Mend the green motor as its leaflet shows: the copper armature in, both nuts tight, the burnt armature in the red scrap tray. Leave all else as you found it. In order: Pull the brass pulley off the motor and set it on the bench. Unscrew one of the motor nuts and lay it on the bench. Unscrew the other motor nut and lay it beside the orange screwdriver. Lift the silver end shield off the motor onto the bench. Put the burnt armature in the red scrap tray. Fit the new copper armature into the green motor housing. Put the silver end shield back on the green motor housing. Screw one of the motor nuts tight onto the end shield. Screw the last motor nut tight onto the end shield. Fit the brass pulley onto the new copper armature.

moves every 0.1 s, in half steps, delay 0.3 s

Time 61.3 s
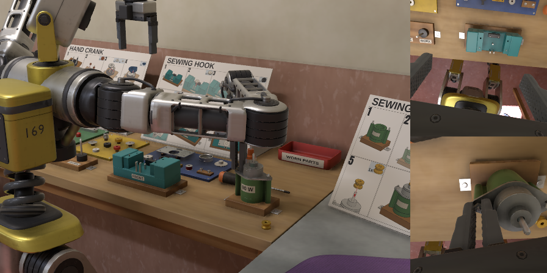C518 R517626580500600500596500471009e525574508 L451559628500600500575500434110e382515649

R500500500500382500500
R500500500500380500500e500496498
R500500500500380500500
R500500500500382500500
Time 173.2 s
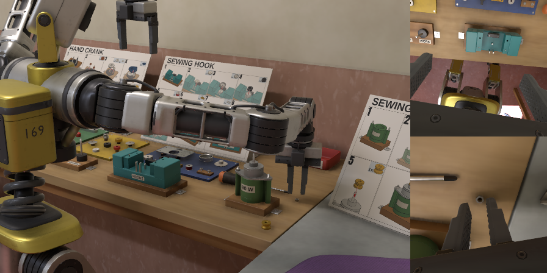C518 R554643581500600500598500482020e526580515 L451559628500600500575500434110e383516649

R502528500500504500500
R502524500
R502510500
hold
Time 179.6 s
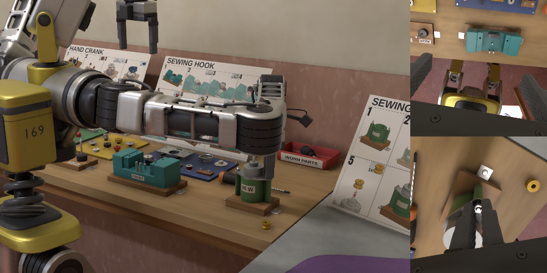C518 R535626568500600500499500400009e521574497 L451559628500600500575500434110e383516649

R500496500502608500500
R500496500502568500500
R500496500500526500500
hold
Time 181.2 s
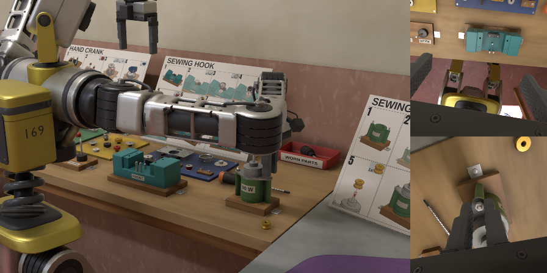C518 R535624568500600500446500416015e521574497 L451559628500600500575500434110e383516649

R500500500500378498500
R500500500500378500500
R500500500500378500500
R500500500500378500500
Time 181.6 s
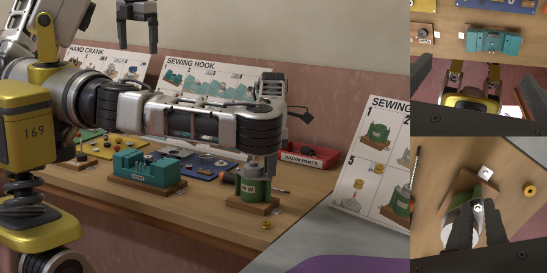C518 R535624568500600500531500405015e521573497 L451559628500600500575500434110e383516649

R500500500500378500500
R500500500500380500500
R500500500500380500500
R500500500500378498500
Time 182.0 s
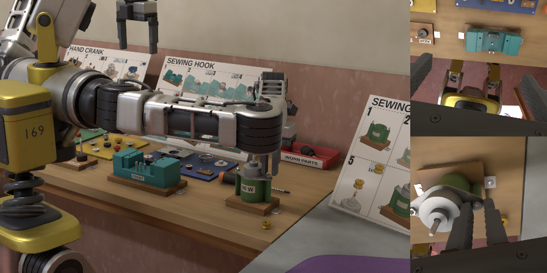C518 R535624568500600500593500464015e521573497 L451559628500600500575500434110e383516649

R500500500500378498500
R500500500500378500500e502492500
R500500500500378500500
R500500500500380500500
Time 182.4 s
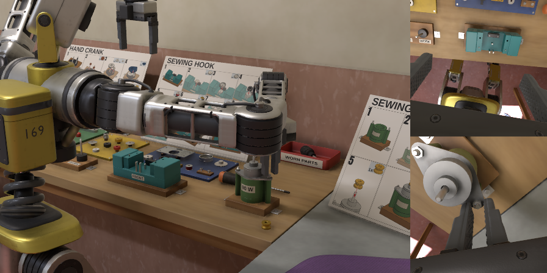C518 R535624568500600500587500550015e521574497 L451559628500600500575500434110e383516649

R500500500500380500500
R500500500500378500500
R498500500500378500500
R498502502500386500500
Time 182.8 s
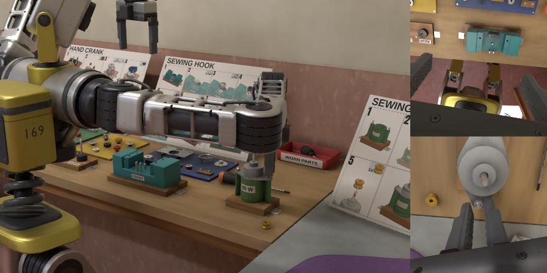C518 R535624568500600500515500599015e521573497 L451559628500600500575500434110e383516649

R498506502498418500500
R500508502500454498500
R498508500500480500500
R498504498500494500485
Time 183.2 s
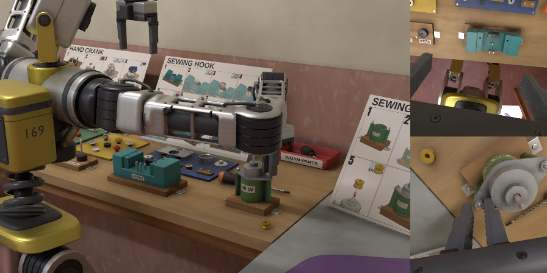C518 R535624568500600500434499575015e521574497 L451559628500600500575500434110e383516649

R500502500
hold
hold
hold
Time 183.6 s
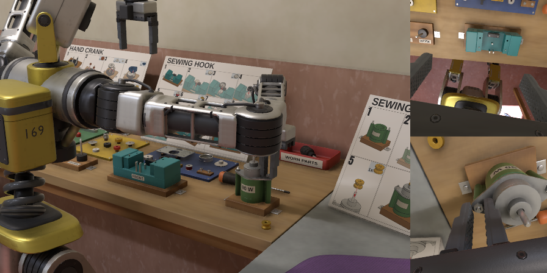C518 R535626568500600500419500559015e521574497 L451559628500600500575500434110e383516649

hold
R500500500500550500500
R500500500500598500500
R500500500500616500500e502492500
R502500500500618500500
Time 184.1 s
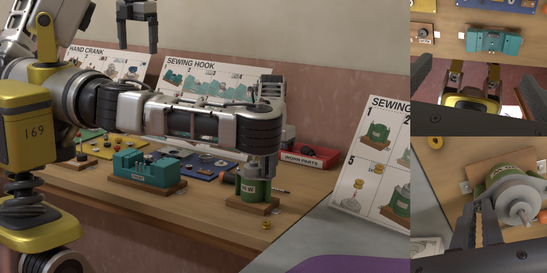C518 R535626568500600500422500562009e521574497 L451559628500600500575500434110e383516649

R502500500500620500500
R502500500502620500500
R502500500502618500500
R502500500500618500500
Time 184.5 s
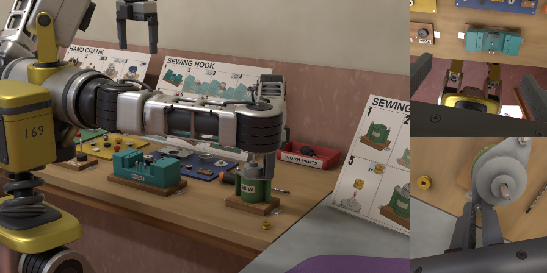C518 R535626568500600500496500600009e521573497 L451559628500600500575500434110e383516649

R500500500500620500500
R500500500500620500500
R500500500500618500500
R500500500500618500500
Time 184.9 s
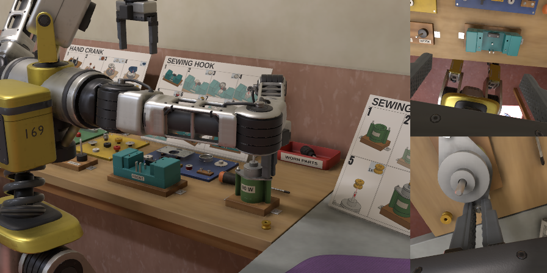C518 R535626568500600500574500568009e521574497 L451559628500600500575500434110e383516649

R500500500500620500500e502492500
R500500500500620500500
R500500500500618500500
R500500500500618500500
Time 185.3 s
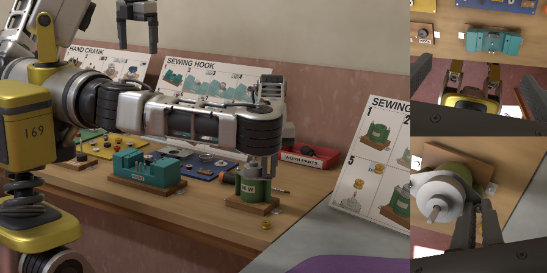C518 R535626568500600500599500487009e521574497 L451559628500600500575500434110e383516649

R500500500500620500500
R500500500500620500500
R500500500500618500500
R500500500500618500500
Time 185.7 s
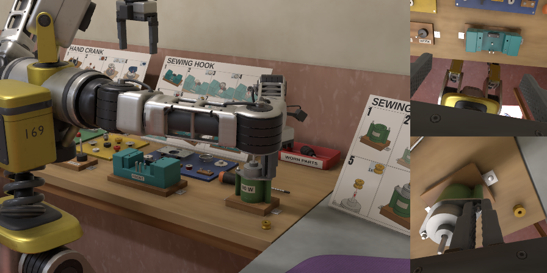C518 R535626568500600500554500416009e521573497 L451559628500600500575500434110e383516649

R500500500500620500500
R500500500502620502500
R500500500502618502500e500494498
R500500500500610500510
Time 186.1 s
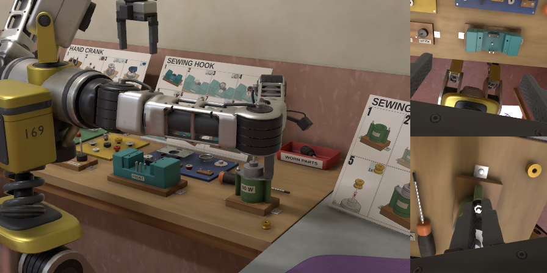C518 R535626568500600500470500405009e521574497 L451559628500600500575500434110e383516649

R500500500500570500506
R500500500500528500500
R500500500
R500500500500494500500
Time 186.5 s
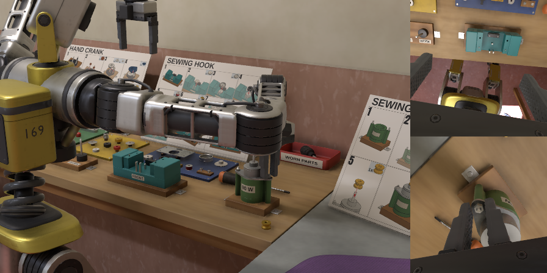C518 R535626568500600500410500456019e521574497 L451559628500600500575500434110e383516649

R500494500500472500500
R500490500500446500500
R502492498500414500500
R502496498500390500500
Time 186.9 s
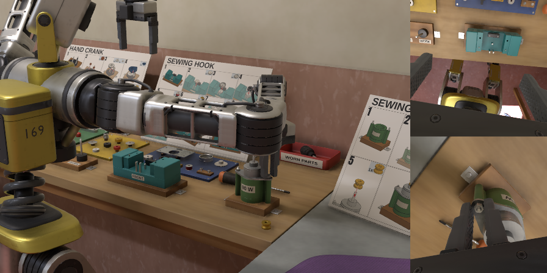C518 R535626568500600500409500458015e521574497 L451559628500600500575500434110e383516649

R502498498500382500500
R500500500500380500500
R500502500500378498500
R500500500500378498500e502492500
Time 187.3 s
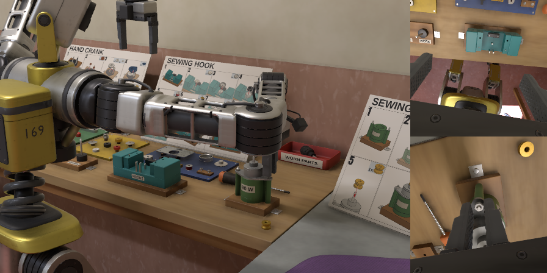C518 R535624568500600500455500411015e521574497 L451559628500600500575500434110e383516649

R500500500500378500500
R500498500500378500500
R500500500500378500500
R500500500500380500500
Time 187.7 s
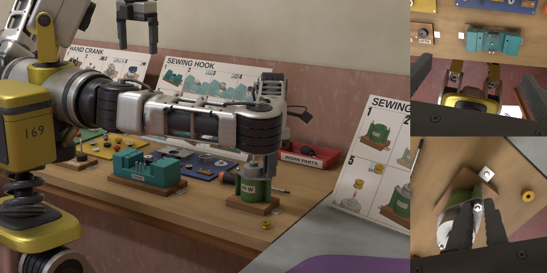C518 R535624568500600500541500409015e521573497 L451559628500600500575500434110e383516649

R500500500500380500500
R500500500500378498500
R500500500500378498500
R500500500500378500500
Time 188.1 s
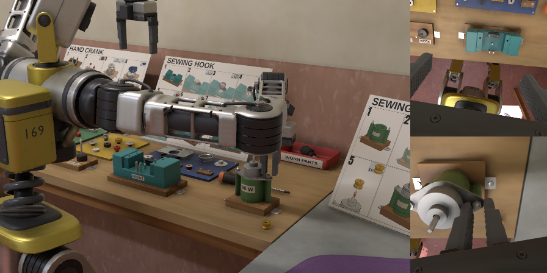C518 R535624568500600500597500474015e521573497 L451559628500600500575500434110e383516649

R500500500500378500500
R500500500500378500500e502492500
R500500500500380500500
R502500500500380500500
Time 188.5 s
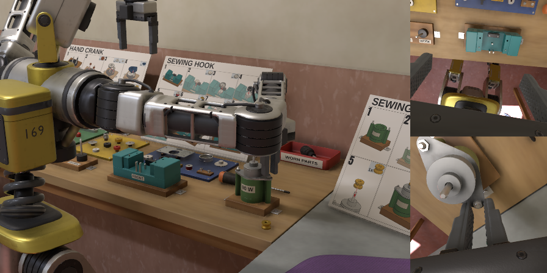C518 R535624568500600500581500559015e521574497 L451559628500600500575500434110e383516649

R500502500500378500500
R500500500500378500500
R498500500500378500500
R498502502500386500500
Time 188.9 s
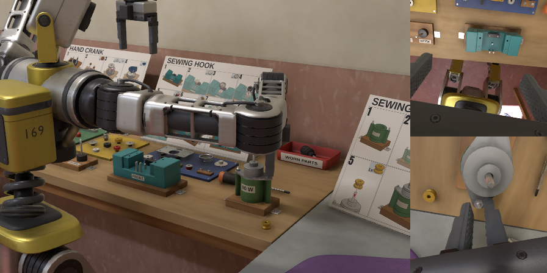C518 R535624568500600500505500600015e521573497 L451559628500600500575500434110e383516649

R498506502500418500500
R498508502500454498500
R500508500500480498500
R500504500500494500485
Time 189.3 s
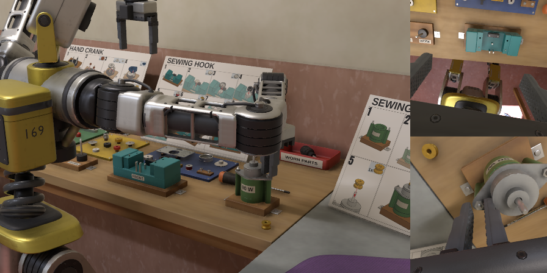C518 R535625568500600500429499570015e521574497 L451559628500600500575500434110e383516649

hold
R500500500
R500500500500502500500
hold
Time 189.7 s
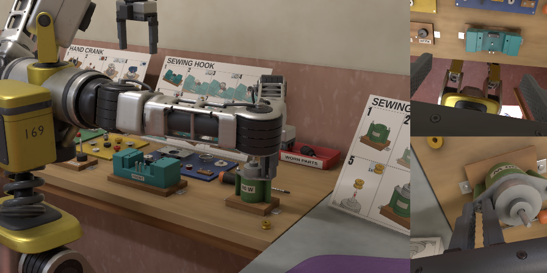C518 R535626568500600500420500560010e521574497 L451559628500600500575500434110e383516649

hold
R500500500500548500500
R500500500500596500500
R500500500500616500500e502492500
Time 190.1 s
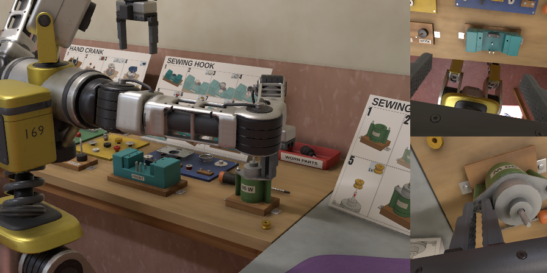C518 R535626568500600500420500560009e521574497 L451559628500600500575500434110e383516649

R500500500500618500500
R500500500500620500500
R500500500500620500500
R500500500502618500500
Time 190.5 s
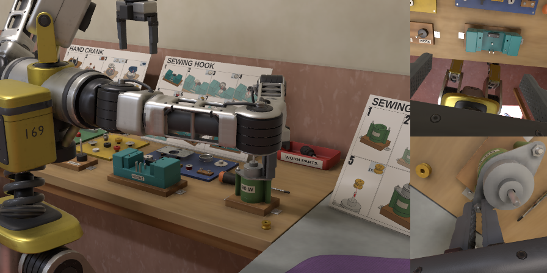C518 R535626568500600500474500597009e521574497 L451559628500600500575500434110e383516649

R500500500502618500500
R500500500500620500500
R500500500500620500500
R500500500500618500500
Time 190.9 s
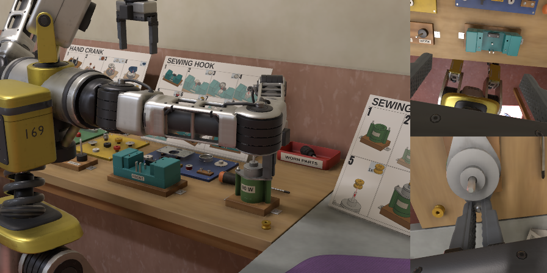C518 R535626568500600500557500582009e521574497 L451559628500600500575500434110e383516649

R500500500500618500500
R500500500500618500500e502494502
R500500500500620500500
R500500500502620500500
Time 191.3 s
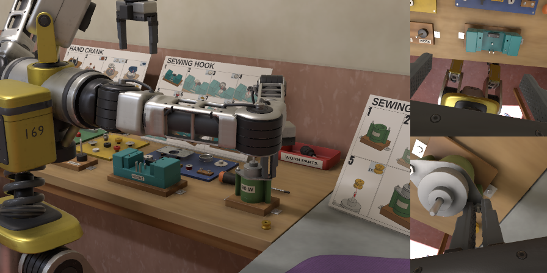C518 R535626568500600500600500509009e521574497 L451559628500600500575500434110e383516649

R500500500500618500500
R500500500500618500500
R500500500500620500500
R500500500500620500500
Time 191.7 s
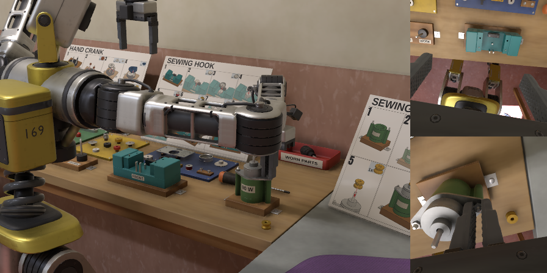C518 R535626568500600500571500429009e521574497 L451559628500600500575500434110e383516649

R500500500500618500500
R500500500500618500500e502492500
R500500500500618500500
R500500500502618500500
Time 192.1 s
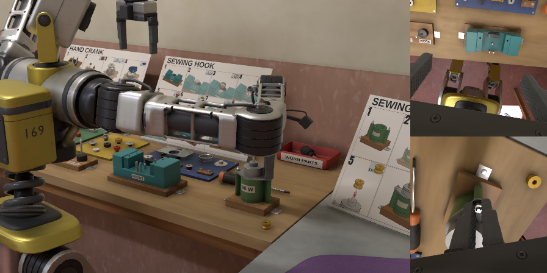C518 R535626568500600500491500400009e521574497 L451559628500600500575500434110e383516649

R500500500502612500510
R500500500500572500506
hold
hold
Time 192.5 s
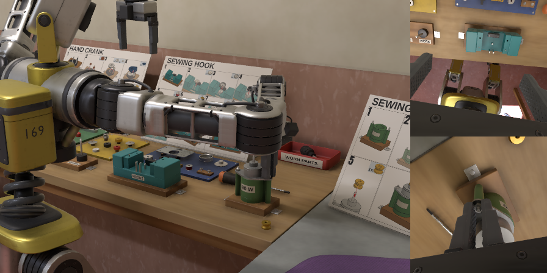C518 R535626568500600500419501442009e521574497 L451559628500600500575500434110e383516649

R500498500500496500500
R500494500500474500500
R502490500500444500500
R502492498500414500500
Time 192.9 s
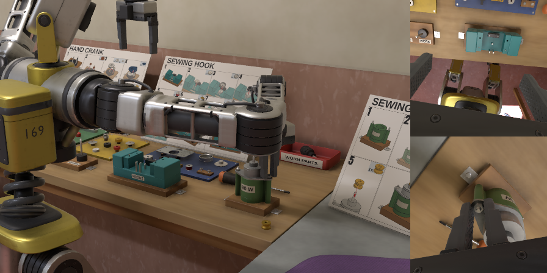C518 R535626568500600500408500460015e521574497 L451559628500600500575500434110e383516649

R502496498500392500500
R502500498500382500500
R502500500500378500500
R500500500500378500500
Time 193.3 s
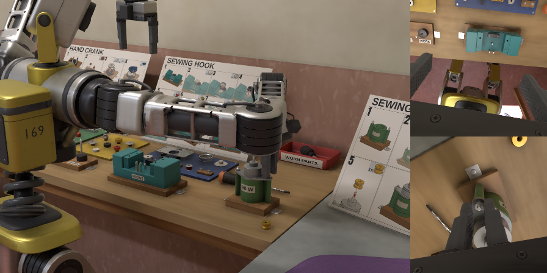C518 R535624568500600500436500423015e521574497 L451559628500600500575500434110e383516649

R500500500500378500500e502492500
R500500500500378500500
R500500500500378498500
R498500500500378498500
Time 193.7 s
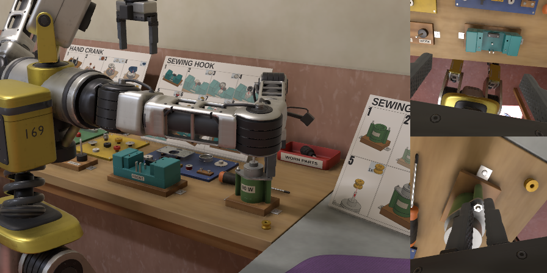C518 R535624568500600500520500402015e521574497 L451559628500600500575500434110e383516649

R500500500500380500500
R500500500500380500500
R500500500500378500500
R500500500500378500500
